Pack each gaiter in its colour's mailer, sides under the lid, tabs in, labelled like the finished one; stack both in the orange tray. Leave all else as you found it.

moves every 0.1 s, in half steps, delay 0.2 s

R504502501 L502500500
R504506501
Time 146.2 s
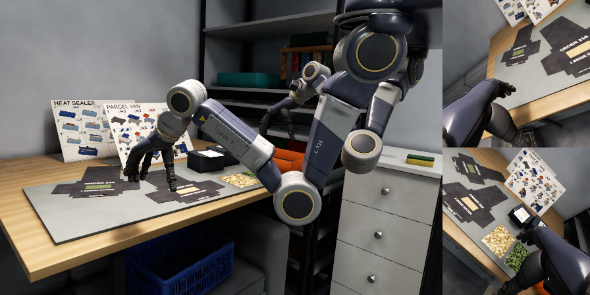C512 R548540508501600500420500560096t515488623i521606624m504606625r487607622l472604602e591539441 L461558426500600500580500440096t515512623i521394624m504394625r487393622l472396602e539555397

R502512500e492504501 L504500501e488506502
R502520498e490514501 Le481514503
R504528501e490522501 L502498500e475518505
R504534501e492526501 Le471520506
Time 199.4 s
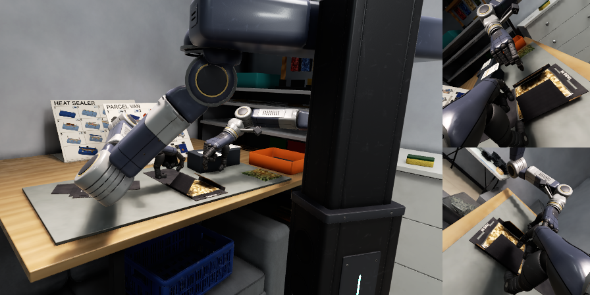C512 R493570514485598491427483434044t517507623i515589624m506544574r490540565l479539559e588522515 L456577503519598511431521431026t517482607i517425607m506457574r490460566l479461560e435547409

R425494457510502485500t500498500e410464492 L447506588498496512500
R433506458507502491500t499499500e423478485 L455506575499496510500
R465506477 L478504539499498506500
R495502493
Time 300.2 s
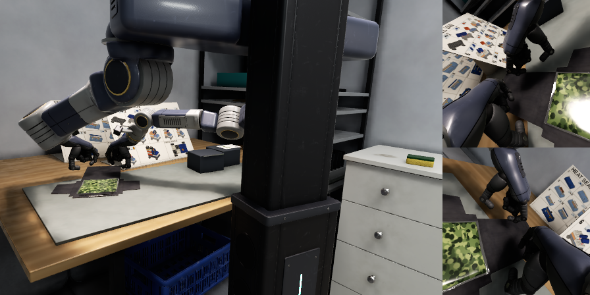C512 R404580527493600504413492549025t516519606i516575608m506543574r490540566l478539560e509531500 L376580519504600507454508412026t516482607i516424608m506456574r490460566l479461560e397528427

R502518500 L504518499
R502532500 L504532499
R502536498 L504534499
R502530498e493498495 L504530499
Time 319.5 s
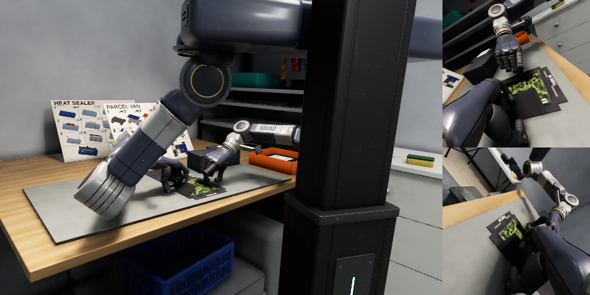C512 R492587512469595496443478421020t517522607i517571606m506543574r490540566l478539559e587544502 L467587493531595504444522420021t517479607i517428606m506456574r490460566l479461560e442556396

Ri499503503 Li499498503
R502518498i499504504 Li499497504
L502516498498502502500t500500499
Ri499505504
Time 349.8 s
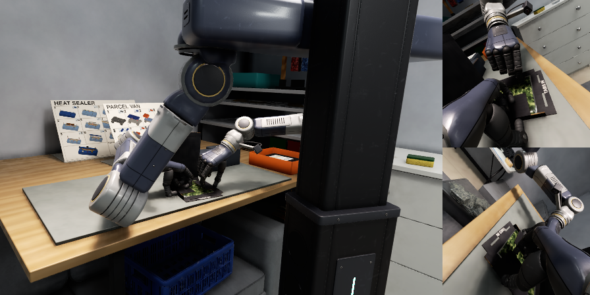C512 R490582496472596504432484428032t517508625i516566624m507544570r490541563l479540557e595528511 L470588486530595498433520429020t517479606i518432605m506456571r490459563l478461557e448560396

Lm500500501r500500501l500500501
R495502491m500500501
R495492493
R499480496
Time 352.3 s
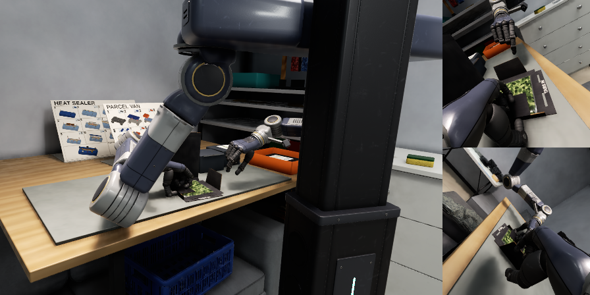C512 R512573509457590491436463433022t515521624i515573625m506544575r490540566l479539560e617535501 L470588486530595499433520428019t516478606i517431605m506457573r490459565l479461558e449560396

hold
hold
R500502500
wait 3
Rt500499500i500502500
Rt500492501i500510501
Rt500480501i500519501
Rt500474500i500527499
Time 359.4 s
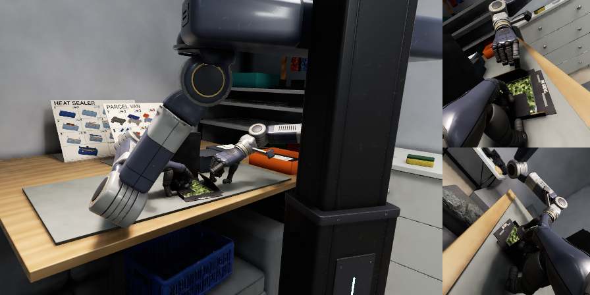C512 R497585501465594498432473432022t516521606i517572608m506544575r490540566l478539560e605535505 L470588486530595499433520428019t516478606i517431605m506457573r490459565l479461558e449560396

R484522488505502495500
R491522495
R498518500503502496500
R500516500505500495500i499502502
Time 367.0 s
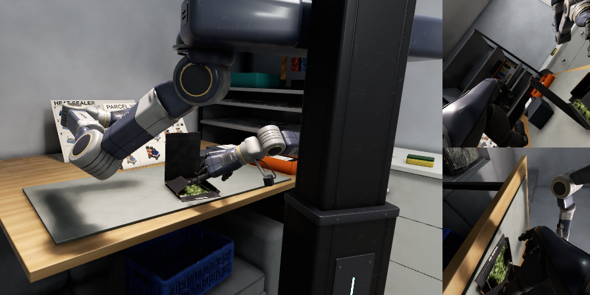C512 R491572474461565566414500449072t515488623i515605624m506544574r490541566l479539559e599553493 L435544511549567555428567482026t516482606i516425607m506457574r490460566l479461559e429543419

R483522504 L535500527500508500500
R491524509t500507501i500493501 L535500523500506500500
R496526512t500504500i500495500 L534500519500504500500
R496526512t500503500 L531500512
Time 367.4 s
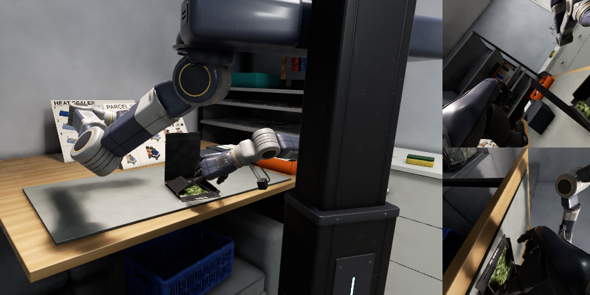C512 R488576475465565568412501453059t515496625i515596626m506544574r490541566l479539559e595556490 L440544516552567553427567486026t516482606i516425607m506457574r490460566l479461559e429542424

R496526512t500503500 L527500510
R496526512t500503500i500497500 L525500512
R497522508t500513501i500488501m500500498r500500498l500500498 L527500512
R500516502t500502500i500498500m500499500r500500501l500500501 L527500510
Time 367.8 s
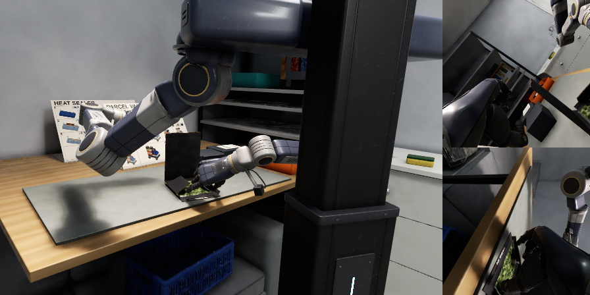C512 R486581478465565568412500453052t515500625i515592626m506544574r490541566l479539559e596556490 L446544519553567552427567487026t516482606i516425607m506457574r490460566l479461559e430543426

R502514500t500499499i500503499m500500501l500500501 L527500510e499498504
R504514499t500495499i500507499m500500501 L529500510
R502514498 L527502512
R502514498 L525502510
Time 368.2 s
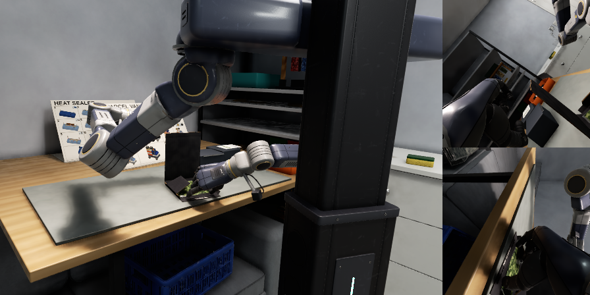C512 R486585479464565568412500453047t515504625i515589625m506543574r490541566l479539560e597557489 L452544522553567552427567487026t516482606i516425607m506457574r490460566l479461559e431544427

L515500506
Rt503499500
R502510502
Rt505499501i503501501
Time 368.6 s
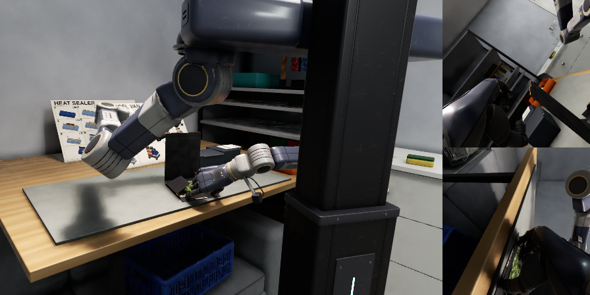C512 R486586478464564568412500453049t512503624i513591625m506544574r490541566l479539560e597557488 L456544524553567552427567487026t516482606i516425607m506457574r490460566l479461559e432544428

L502502498
hold
L510496483494500497500
Rt503506500i502494500m500500499r500500499l500500499 L524488455481500491500
Rt503515500i502486500m500500497r500500497l501500497 L533488436472500486500e500514454
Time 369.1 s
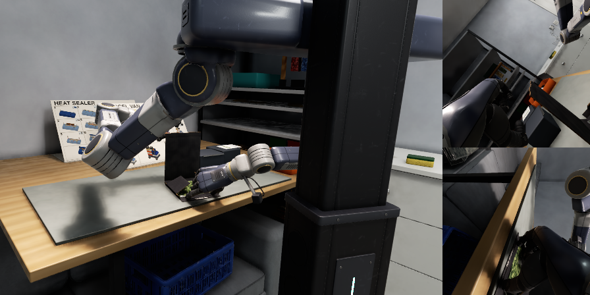C512 R486585478464564568412500453050t512502625i514590626m506544574r490541566l479539560e597557488 L456543523553568551428568486026t516482606i516425607m506457574r490460566l479461559e432545427

Rt504525499i503476499 L536496428470500484500e503516448
Rt504520499i503480499m500500497r500500497 L536510432473500488500e511520451
Rt504507500i503491500m500500497r499500497l501500497 L535522440478500495500e514520456
Rt503495500i502501500m500500497 L531534448483500504500
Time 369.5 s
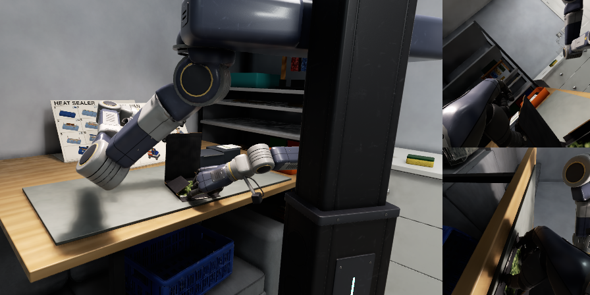C512 R485585478463564568412499453026t512520624i514578626m506544571r491541563l479539557e597557488 L464542507560571537435570471026t516482606i516425607m506457574r490460566l479461559e434550415

Rt503490501i502506501m500500497r500500497 L528546455488502512500
Rt503488501i502508501m500500497r500501497l500500498 L523556467489502519500
Rt503489501i502508501m500500497l500501498 L517562480487500524500
Rt503492500i502509500m500500499r500501499l500501499 L511566491486500528500e491490491
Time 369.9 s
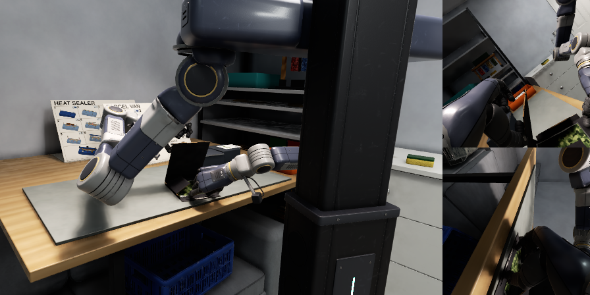C512 R486585478463564568412499453032t512515625i514579626m506544567r490541560l479539554e598557488 L470552498554579529430562464026t516482606i516425607m506457574r490460566l479461559e439554407

Rt503494500m500500502r500500501l500501501 L506570497486500528500
Rt503495500i502508500m500500503r500500503l500500502 L502570502486500526500
Rt503495500m500500504l500499503 L499568510489500523500
R505504495r500500503 L496552512494500515500
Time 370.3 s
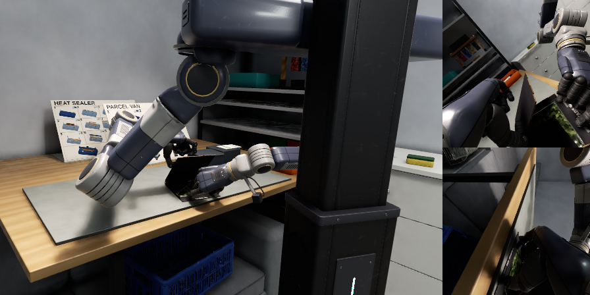C512 R486585479464564568412499453041t512508625i513584626m506544568r490541560l479540554e598557488 L471568496537591519419542458025t516482606i516425607m506457574r490460566l479461559e438553406

R508492485i502505500m500500503l500500502 L499526506497500508500
R516480470495500495500r500499502 L500510498
R526472455483500492500t501498500i500503500m500500504r500500502l500500502 L505510491
R530476460475506490500t500507500i500493500r500499503l501499503 L508516487
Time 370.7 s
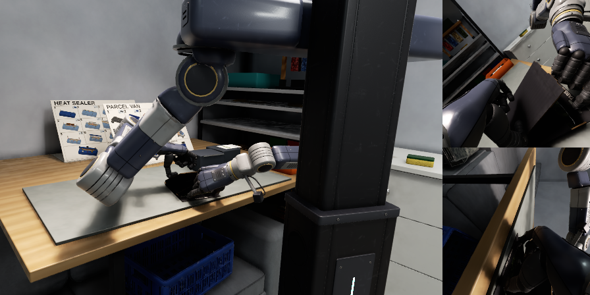C512 R487583476465566566412500453047t515504625i515589626m506544571r490541563l478540557e597557488 L470575498530594516417534457025t516481606i516425607m506457574r490460566l479461559e438553408

R525486481475516492500t500511500i500490500 L508522487e506504489
R518492500477522495500 L508526489e505504491
R517494508476524497500t500509500i500490500 L507526491
R516496512476526497500t500508500i500495500 L505524493
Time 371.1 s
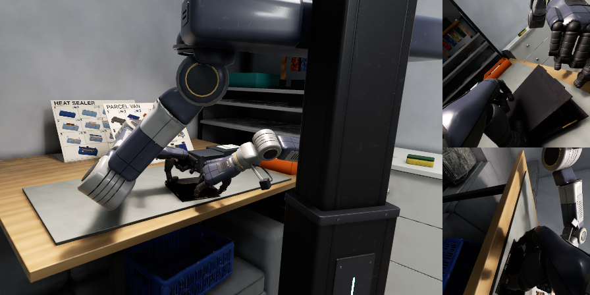C512 R493580471475579556407497463034t515513625i515581626m506544574r490540566l479539560e597559486 L471579496530594516417534457025t516481606i516425607m506457574r490460566l479461559e440555405

R514496514476526497500t500502500i500495500e495508489 L505518495
R512496514476526499500t500502500i500497500e493508491 L503514496
R510496516478526499500t500502499i500494499l500500499 Lt501500501
R506496515478528499500t501508498i501490498m500500498r500501498l500501498 L502510498
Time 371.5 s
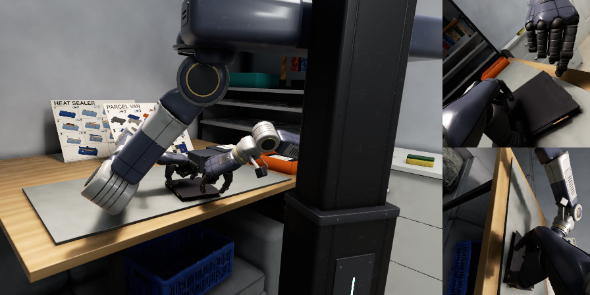C512 R496579473487589544402494482026t515518625i515575626m506544574r490540566l479539560e596561483 L471582495530594516417534457025t515481606i516425607m506457574r490460566l479461559e442556404

R500498512480528499500t500501500i499500500m501500500r499500500l500501500 Lt502501501
R499498510484530502500m500500501l500500501
R497498510483532504500i499505501m500500501r500500501 Lt502502501
R496498512484530502500 Lt502502501
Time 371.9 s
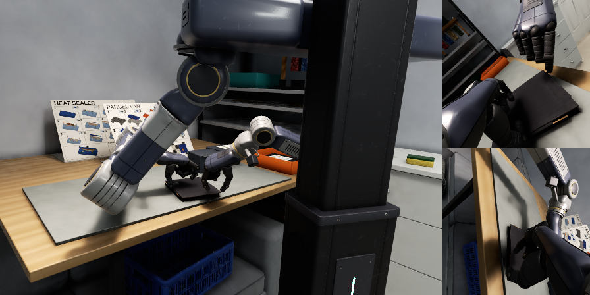C512 R497578476495595531400493505021t515521624i515572625m507544574r490540566l479539559e593564479 L471582495529594516416533456025t516481606i516425607m506457574r490460566l479461559e442556404

R494496511484530502500
R493496509483530504500
R491498509483530504500
R491498509484530502500 Lt502502501
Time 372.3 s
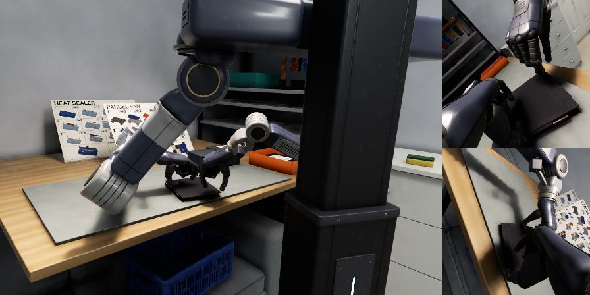C512 R495577478499598519405493529023t515520625i515573626m506544574r490540566l479539560e588565477 L471582495529594516416533457025t516481606i516425607m506457574r490460566l479461559e442556404

R492496511484530502500
R492496511484532502500
R493498509484532502500
R495500507488524502500
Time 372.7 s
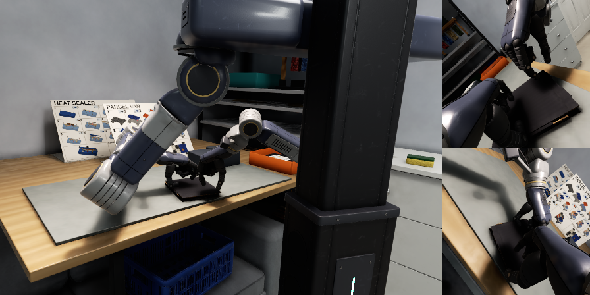C512 R493576479501600506415498552023t515520625i515573626m506544574r490540566l479539560e582564477 L471582495529594516416533457025t516481607i516425607m506457574r490460566l479461559e442556404

R497500504
Lt503503500
hold
hold
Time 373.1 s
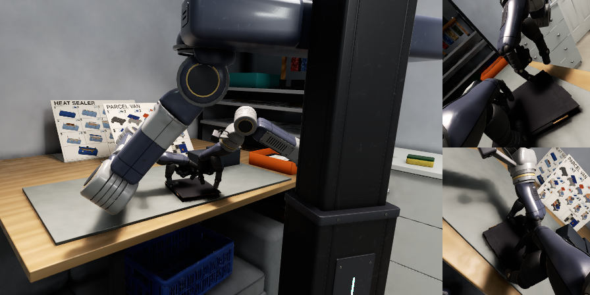C512 R492576480500600500421500561023t515520625i515573626m506544574r490540566l479539560e580564478 L471582495529594516416533457025t516481606i516425607m506457574r490460566l479461559e442556404

R499508504498500498500 Lt503503501
R495514507495500493500
R495516509495500493500
R495516509495500493500
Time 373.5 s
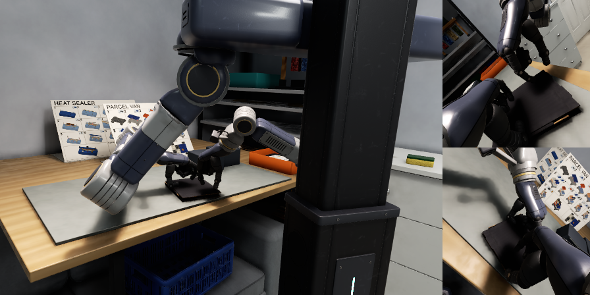C512 R491577481503600498421503561023t515520625i515573626m506544574r490540566l479539560e579563479 L472582495529594516416533457026t516482607i516425607m506457574r490460566l479461559e442556404

R497512506
R500510502 L502506498t501507502i499495502
R502510498 L500492500t499515511i499487514
R502510498 L495476509t499521516i499488517
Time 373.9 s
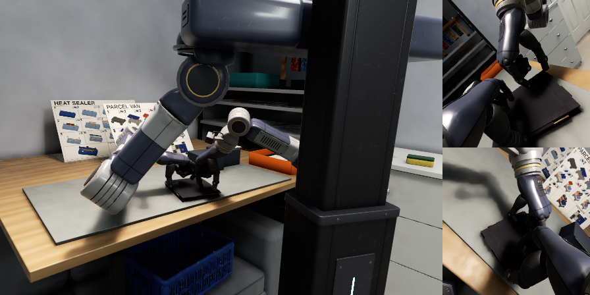C512 R491579483506600496421507561023t515520625i515573626m506544574r490540566l479539560e578563479 L472582495529594515416533457027t517482607i516424608m506457574r490460566l479461559e441556404

L482470540500500502500t495517514
L468474570497500508500t500512507i500497505e449450574
L462478588494500511500t501506501i500498501e449438592
L466478588492500515500t502498501i500498501e460436595
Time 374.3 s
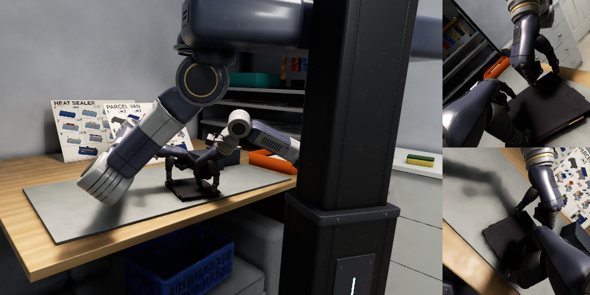C512 R491580482506600496421507561023t515520625i515573626m506544574r490540566l479539560e578563479 L467576503527595514415530456052t515501624i515411625m506457574r490460566l479461559e435550413

Ri500501500 L487494567491500523500e477444582
Ri500502500 L508514544488500529500t497497500e487456563
R506506497505500507500i500503500e512504498 L515520520490500525500
R506508497510500514500 L513518508494500517500
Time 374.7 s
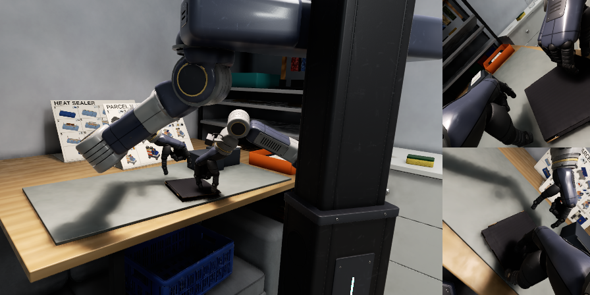C512 R490580483505600496421507561023t515520625i515572625m506544574r490540566l479539560e579563479 L463576518511599505412512455051t517499625i515409626m506457574r490460566l479461559e429539430

R505508497512500516500 L512518504494500513500
R505508497512500516500 L510520501494498511500
R506510497514500518500i499502500 L509528495497498508500
R506510497517500521500 L512536489
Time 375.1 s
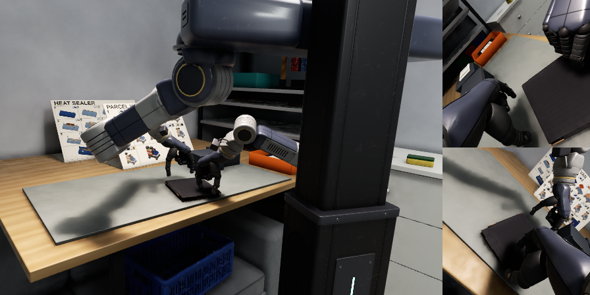C512 R491581483494600504421493561024t515520625i515574625m506544574r490540566l479539560e585567473 L464580519500600500411500454049t515497624i515409626m506457574r490460566l479461559e429537435

R506512497517502521500 L510526485
R504512499516502518500i500499500 L510510483
R502508500510500514500t499501500
hold
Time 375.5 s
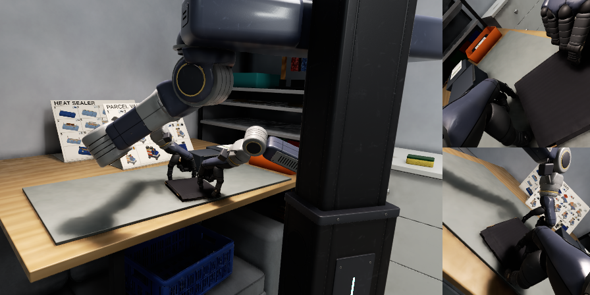C512 R491582482480597516423475559025t515519625i515575625m506544574r490540566l479539560e594572456 L466585516499600500411499454049t515497624i515409626m506457574r490460566l479461559e430539432

hold
R502504502500500500500t499503499 L502502498
hold
Rt499504499
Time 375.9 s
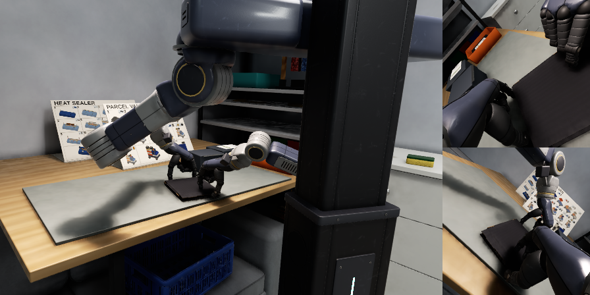C512 R491583483478596517424472558026t515518625i515574625m506544574r490540566l479539560e595573452 L466585516499600500411499454050t515497624i515409626m506457574r490460566l479461559e430540432

Li501500499
R504502499498500498500t499502500
R505500497495500493500t500507499i501494499m500500499r500500499l500500499
R503498496489500488500t501513498i502487498m500500497r500500497l501500497
R500496500486500482500t501516497i502484497
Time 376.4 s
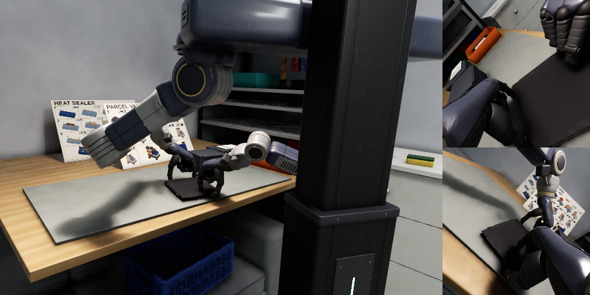C512 R491583482479597516423474559025t515519624i515574625m506544574r490540566l479539560e594572456 L466585516499600499411499454049t515497624i515409625m506457574r490460566l479461559e430540432

R498496502485500478500t500512498i501489498m500500497r500500497 Li501499501
R497498504483500477500t499508499i500495499m500500497r500500497l501500497
R497496504483500479500t499503500i500502501m500500497
R497496504484500482500t499501500i499504501m500500497r500500497
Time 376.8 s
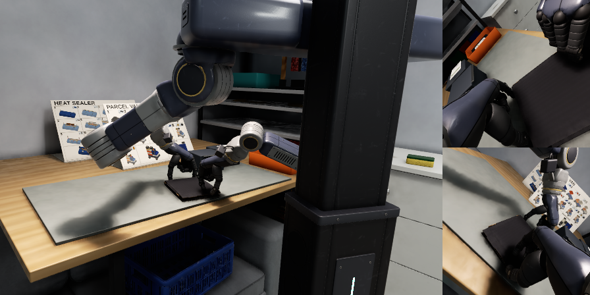C512 R491582482493600506421491561010t517527623i516561623m506544571r490540563l479539557e585567473 L466585516499600499411499454049t515497624i515409625m506457574r490460566l479461559e430540432

R497496504488500486500t499497501i499508502m500500497r500501498l500501498
R499498504t499491501i498512502m500500506r499501504l499501504
R500502502502500500500i499512502r499501505
R504506501507500507500i499510501l500499505
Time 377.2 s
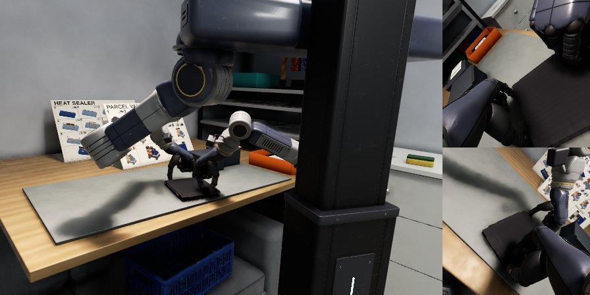C512 R490580483505600496421507561013t516527624i516566625m507544567r491540560l479540554e579563479 L466585516499600499411499454050t515497624i515409626m506457574r490460566l479461559e430540432

R506508497510500514500r500500502l500500502 Li501500500
R506510497512500516500i499506500l500499501e532516476
R505510497514500518500r500499501
R506510497515500520500
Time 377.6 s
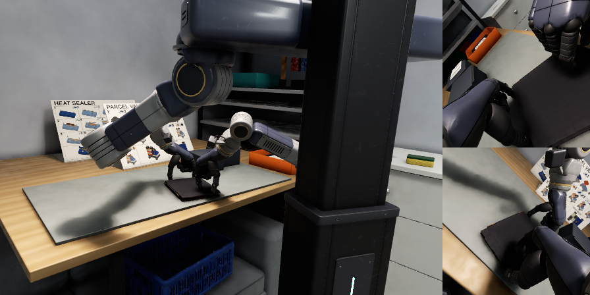C512 R490581483498600501421498561024t515520624i515575626m506544574r490541565l478539559e584566475 L466585516499600500411499454050t515497624i515408625m506457574r490460566l479461559e430540432

R506510497517500521500i500501500l501500500
R506512497517500521500i500496500
R504510499514500518500i501495500
hold
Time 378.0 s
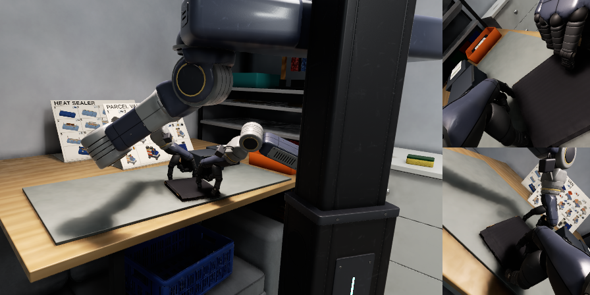C512 R490582483484598513422479560026t515520624i514578626m506544574r490540566l479539560e593571461 L466585516499600500411499454050t515497624i515409625m506457574r490460566l479461559e430540432

hold
hold
hold
Rt500501501 Li500501500
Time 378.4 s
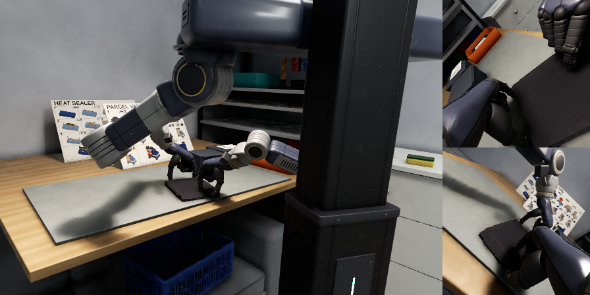C512 R490582483478596516424473559024t515520624i515574626m506544574r490540566l479539560e594572455 L466585516499600499411499454050t515497624i515409625m506457574r490460566l479461559e430540432

R502506500502500502500
R502508502503500505500
R501508504505500507500
R499506506507500507500
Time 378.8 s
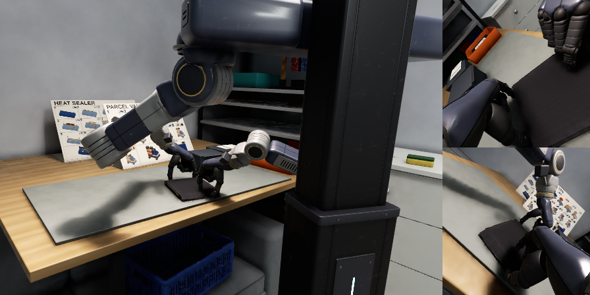C512 R490582483477596517424472559024t515520625i515574626m506544574r490540566l479539560e595573453 L466585516499600499411499454050t515497624i515409625m506457574r490460566l479461559e430540432

R499504506
R499504508504500503500t499503500 Li501500500
R499504510t499504499
R499504510
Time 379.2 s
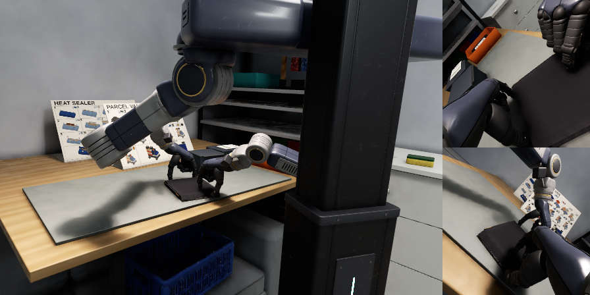C512 R490582484474595519425468557026t516517625i515574626m506544574r490540566l479539560e595573448 L466585516499600500411499454049t514497624i515409625m506457574r490460566l479461559e430540432

R499504508t498507499 Lt501500501
R499504506
Rt497509499 L505502497500502500500t502500500
Rt497510499 Lt503500500
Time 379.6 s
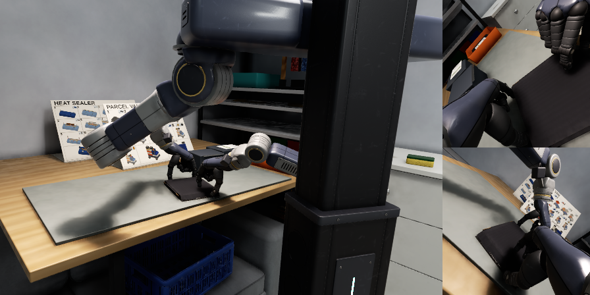C512 R489582485474595520425467557028t517516625i515574626m506544574r490540566l479539560e595573451 L466585516499600500412499453050t514498624i514409625m506457574r490460566l479461559e430540432

Rt497511498 Li502500500
Rt497512498
Rt497512498 Lt503500500
Rt497512498 Li503499500
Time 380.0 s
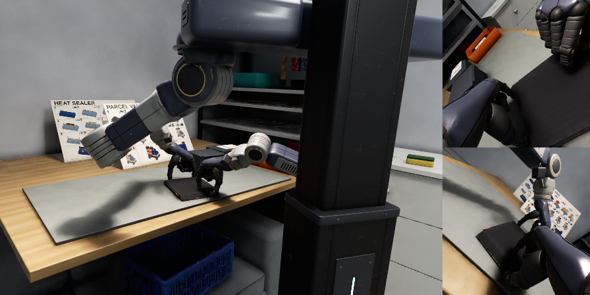C512 R489582485474595519425468557027t516517625i515574626m506544574r490540566l479539560e595573451 L466585517499600500411499454050t514498624i514409625m506457574r490460566l479461559e430540432

Rt497513498 Lt504499500
Li503499501
R501502506500500500500t496513498
R501502508499500496500t496514498 Li503499501
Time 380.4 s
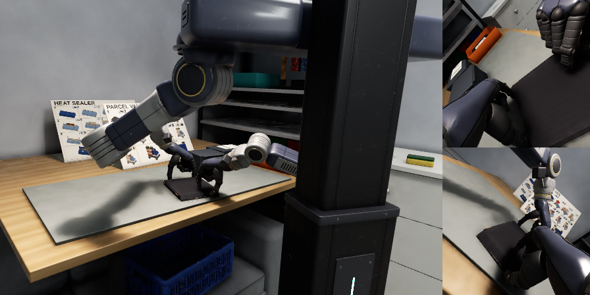C512 R489582485474595519425468558026t516518625i515574626m506544574r490540566l479539560e595573451 L466585517499600500411499454050t514498624i514409625m506457574r490460566l479461559e430540432

R499502510499500496500 Lt504500500
R499500510499500496500t496514497
Rt497515497 Li504499500
R501500506t497515497
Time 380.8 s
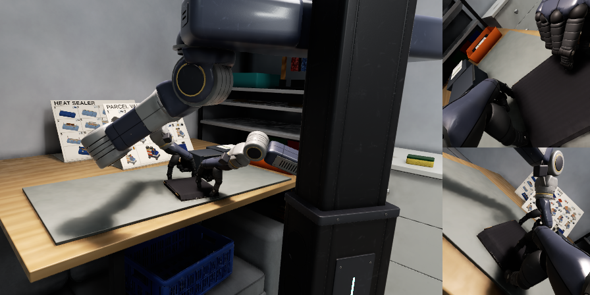C512 R489582485477596517424472558026t515517625i515574626m506544574r490540566l479539560e593572459 L466585517499600500411499453050t514498624i514409626m506457574r490460566l479461559e430540432

Rt497515497 Lt505499501
Rt497516497 L507502493
hold
Lt503500500i502500500
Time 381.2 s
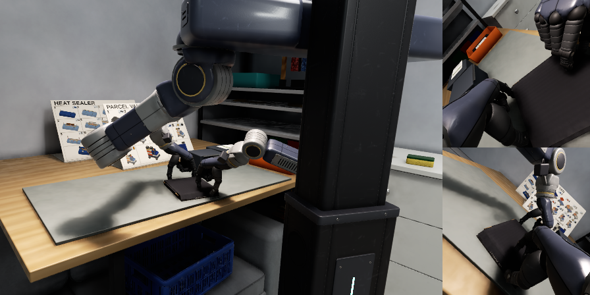C512 R489582485478596516423473558025t515519624i515574626m506544574r490540566l479539560e593572460 L466585517499600500412499453050t515498625i515409626m506457574r490460566l479461559e430540432

R501498506 Lt501495500i501505500m500500499
R501496506504500503500t497516497 Lt501489500i501511500m500500497r500500498l500500498
R501496506503500505500t497516497 Lt501486500i501514500r500500497l501500497
Rt497516497 Lt502492500i502508501m500500497
Lt501499500i502501501m500500497r500500497l501499498
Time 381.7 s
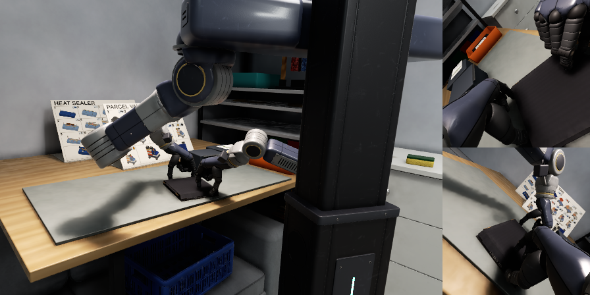C512 R489582485477596517424472558024t515520624i515574626m506544574r490540566l479539560e594572459 L466585517499600500412499453039t514490625i513416625m506457572r490460564l479460558e430540432

Lt501504500i502497500m500500497r500500497l500500498
Lt501505500i502496500m500500497l500500498
Lt501506500i502495500r499499499
R501500508504502503500t496515497 Lt502505500i503495500m500500501
